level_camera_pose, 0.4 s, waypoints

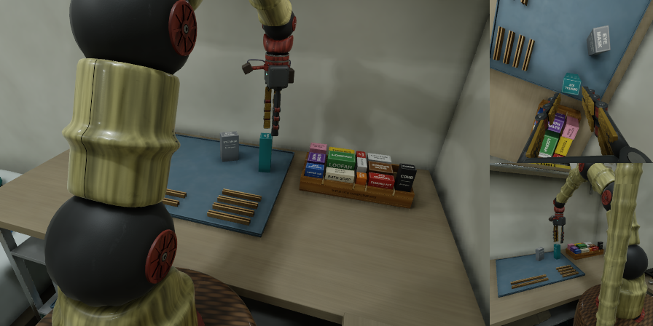R 88 359 874, 0 100 -1, -10 1 99, 48. Base. Camera 515, 1 49 87, 100 -1 0
R522590468500600499490501599048 B500500500

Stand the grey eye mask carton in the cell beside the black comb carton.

R488593485500600500476500597048
